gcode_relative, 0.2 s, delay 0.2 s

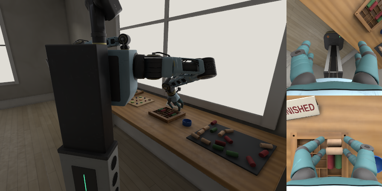R 499 -358 870, 39 -31 -87, -62 -78 0, 45, tips 19 -31 131, 19 31 131, -19 31 131, -19 -31 131. L 370 -8 1122, 0 0 -100, 0 -100 0, 112, tips 19 66 131, 19 -66 131, -19 -66 131, -19 66 131. Base. Camera -580 -334 1283, 93 20 -29, 21 -98 0

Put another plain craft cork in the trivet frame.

T1 G91 G1 X-0.1 Y-0.2 Z-7.9 A0.2 B-0.7 C0.0 S45.0
